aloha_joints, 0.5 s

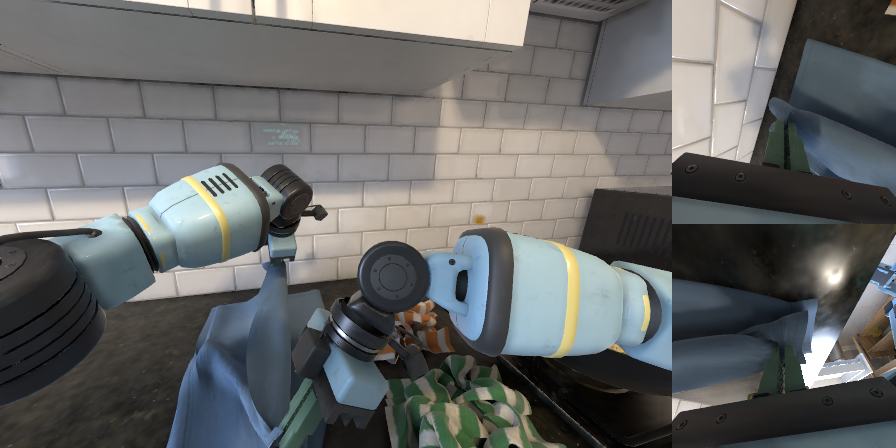R joints 135 23 -89 101 122 -65 145, 434 49 992, -20 52 -83, -94 -35 0, 4. L joints 140 6 -94 45 72 -85 -31, 754 138 1061, 53 25 -81, -77 -27 -58, 3. Torso joints 335. Base. Head 0 15. Camera 231 0 1285, 97 0 -26, 0 -100 0
[2.437, 0.100, -1.646, 0.783, 1.260, -1.480, -0.548, 0.03, 2.357, 0.400, -1.554, 1.765, 2.126, -1.138, 2.529, 0.04, 0.335, 0.000, 0.000, 0.000, 0.001, 0.262]

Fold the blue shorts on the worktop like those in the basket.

[2.376, 0.010, -1.669, 0.727, 1.175, -1.385, -0.476, 0.01, 2.311, 0.462, -1.560, 1.825, 2.093, -1.037, 2.575, 0.00, 0.335, 0.000, 0.000, 0.000, 0.001, 0.262]
